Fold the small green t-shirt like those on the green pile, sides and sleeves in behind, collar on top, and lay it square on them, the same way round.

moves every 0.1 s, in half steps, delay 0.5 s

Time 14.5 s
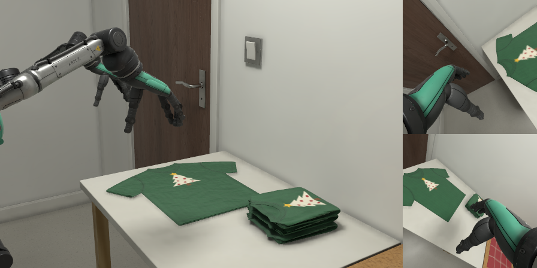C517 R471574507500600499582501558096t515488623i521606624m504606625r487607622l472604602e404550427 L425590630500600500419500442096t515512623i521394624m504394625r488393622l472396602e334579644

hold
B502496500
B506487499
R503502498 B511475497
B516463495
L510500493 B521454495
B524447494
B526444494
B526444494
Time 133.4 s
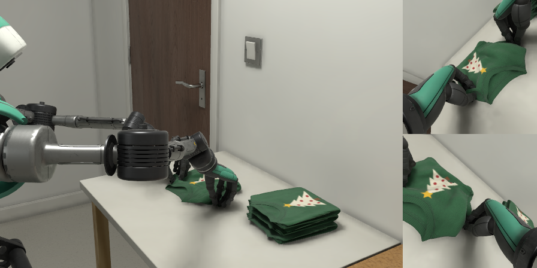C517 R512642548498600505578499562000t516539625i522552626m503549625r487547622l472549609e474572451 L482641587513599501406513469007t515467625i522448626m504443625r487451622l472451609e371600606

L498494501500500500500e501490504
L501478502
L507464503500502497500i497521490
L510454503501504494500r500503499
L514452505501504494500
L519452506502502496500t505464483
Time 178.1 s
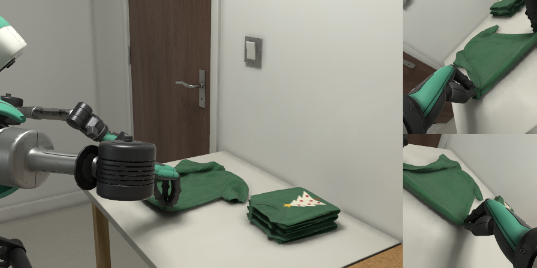C517 R474636528511599505574489566000t515542625i521552626m503549625r487547622l472549609e470570428 L441635580509599504407510466000t516461625i522447626m506452626r488453621l472451609e341595615

R486512491497500502500e501496502 L486510491499500506500
R491506494 L491506494
hold
hold
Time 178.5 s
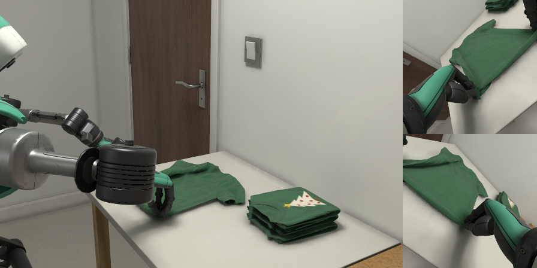C517 R470639526508600503575492566000t515542625i521552626m503549625r487547622l472549609e470572427 L437638578507600502406507466000t516461625i522447626m506452626r488453621l472451609e339596615

hold
hold
R501500502
R505504504 L504502502
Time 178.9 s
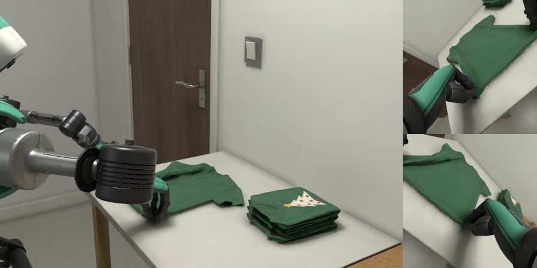C517 R468641524507600501575494566000t515542625i521552626m503549625r487547622l472549609e470571427 L435640577504600502406505466000t516461625i522447626m506452626r488453621l472451609e339596614

R509508506 L509506506
R510508507 L511508509
R510508507 L511506509
R506506505 L506504505
R504504502
hold
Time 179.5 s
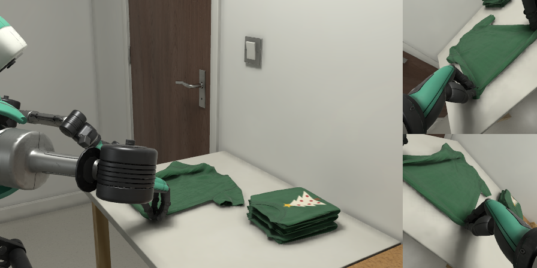C517 R469642525507600501575494566000t515542625i521552626m503549625r487547622l472549609e470572428 L436640577504600502406505466000t516461625i522447626m506452626r488453621l472451609e339597614

hold
Rt505535481i497477489 Li497524488
Rt503523489i498487495m501499498r500506501l499506501 Lt502475488i498514494m499502497r499494501l498494501
Rt501499498i499505499m500511500r499516501l498515501 Lt499499498i499496499m498486501r499487501l498484501
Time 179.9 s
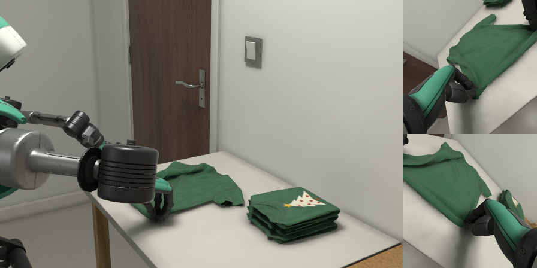C517 R471642526507600502575494566000t515542625i521552626m503549625r487547622l472549609e470572429 L438640578504600502406505466000t516461625i522447626m506452626r488453621l472451609e340597614

Rt500480500i499517500m500524502r500522500l499522500 Lt499517500i499484500m499480501r499477501l500477500
Rt501477501i500519499m500521501r500516500 Lt499520500i499481499m499484500r500482500
Rt501479501i500520499m501515500r501508499l501509499 Lt499521500i500482498m500487499r501491499
Ri500514498m501504499r501506499l502506499 L500500500t500509500i500492499r501495499l501495499
Rt500491499i500504499 Lt500501500i500499500m500496500
Rt500493500i500498501m500499500r500503500 Ll501498500
R495502496i500496501 L498500497
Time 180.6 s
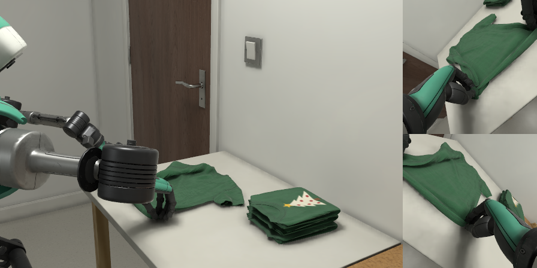C517 R471642526507600502575494566014t515534624i521561626m503565626r487565622l471566610e470572429 L438641578504600502406505466016t515468624i521438626m504436626r487436623l471433610e340597614

R494502495i500497501 L495500496
R493502493t499497501 L492498496
R493502493 L492498496
R491502494t499498501 L491500494
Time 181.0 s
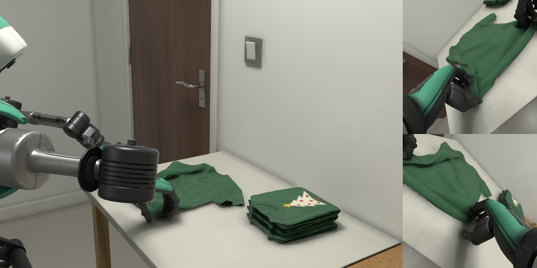C517 R471642526507600501575494566040t515520623i521576625m504573625r488573621l473575609e470572429 L438641578504600502406505466037t515480624i521427625m504428625r488428622l472425609e340597614

R490504493t500499501 L492500496
R491504491 L492500496
R493504493t500498501 L492500496
R493504493 L492500496
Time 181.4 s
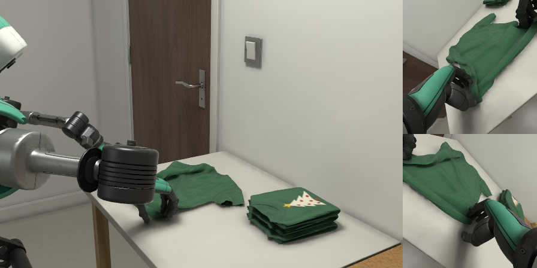C517 R470642525507600501575494566039t515519624i521573626m504572625r487573622l473575609e470572428 L436641578504600502406505466037t515479624i521428625m504428625r488427622l473425609e339597614

R490504493 L492498496
R490504493t500496500 L492498496
R490504493 L492500496
R493504493 L492500496
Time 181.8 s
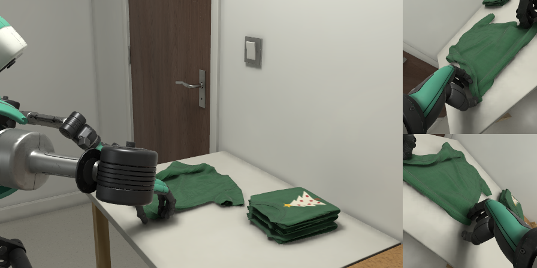C517 R468642524507600501575494566036t515522624i521573626m504572625r487573622l473575609e470572427 L435641577504600502406505466036t515479624i521428625m504428625r488427622l473425609e338597614

R493504493 L494500495
Rt501496501
hold
hold
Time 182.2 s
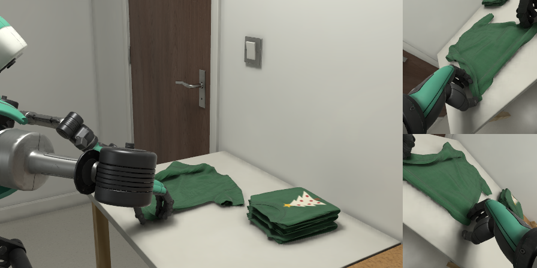C517 R467642523507600501575494566036t515522624i521573626m504572625r487573622l473575609e469573427 L433641576504600502406505466037t515479624i521428625m504428625r488427622l473425609e336597614

hold
hold
Rt501495501
hold
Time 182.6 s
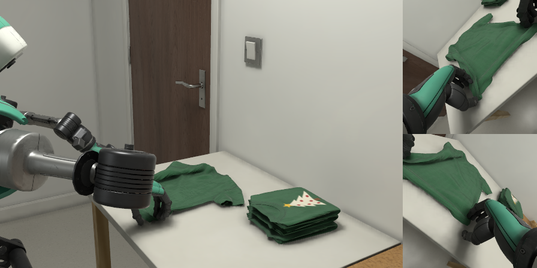C517 R466642522507600501575494566036t515522625i521573626m504572625r487573622l473575609e469573426 L432641575504600502406505466037t515479624i521428625m504428625r488427622l473425609e336597614

Rt501495500
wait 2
L502486503499498498500t500502500i500498500m500498500r500498500l500498500
L503474508e501484504
Rt500496501 L505466511502498499500r500498500e504482505
L507464513502496499500e505484504
L509460516
L512460521500496500500
Rt500497501 L518460524502496499500
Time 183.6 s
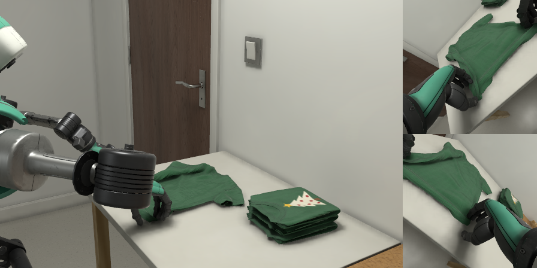C517 R466642522507600501575494566037t515521624i521573626m504572625r487573622l473575609e469573426 L432639576505600501406505465038t515480624i521427625m504427625r488426622l473424609e336595615

L523460528502496499500
L527460534502496499500
Rt500497500 L533462538502496499500
L536468543499494498500
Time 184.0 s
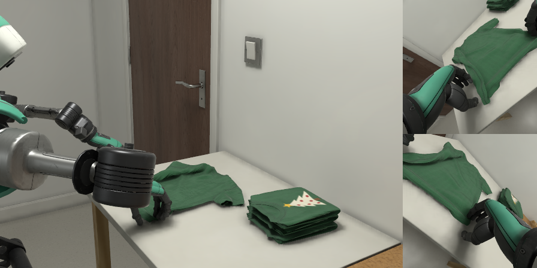C517 R466642522507600501575494566037t515521624i521573626m504572625r487573622l473575609e469572426 L434630579505600502407506463040t515481624i521426625m504426625r488425622l472423609e337592616

L541470547500494497500
L546474550502496499500
L550478555502496499500
L553484556500494497500
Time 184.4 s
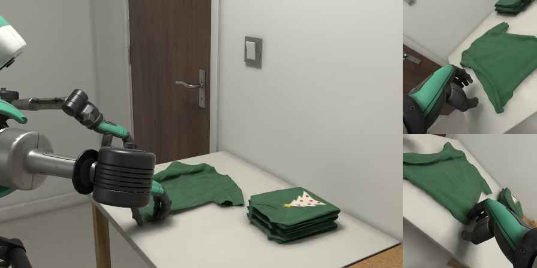C517 R466642522507600501575494566037t515521625i521573626m504572625r487573622l473575609e469572426 L439623585506600503409507460040t515481624i521426625m504426625r488425622l472423609e341590616

L554486557
L554490557502496499500e538494497
L554494557503496498500e538492497
Rt500498500 L553498553503496498500
